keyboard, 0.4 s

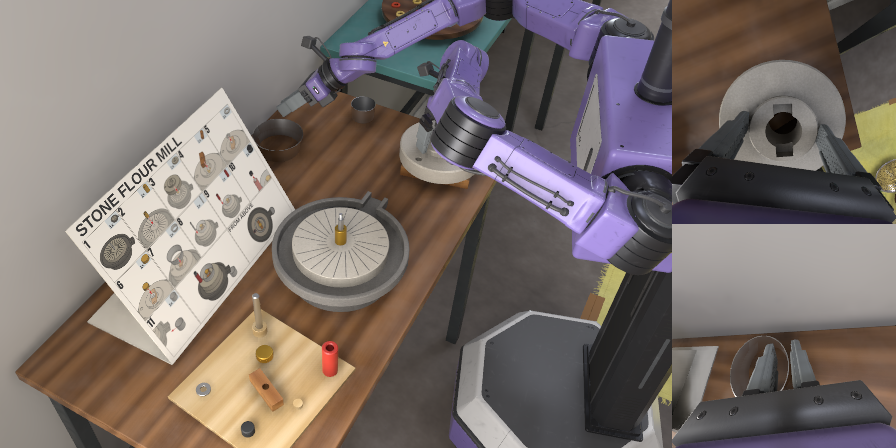R -111 993 1315, -77 64 4, 25 24 94, 22. L 231 988 1199, -8 99 15, 87 0 49, 94. Camera 1065, 0 72 69, 100 0 0

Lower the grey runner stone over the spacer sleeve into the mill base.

L> f1 x40
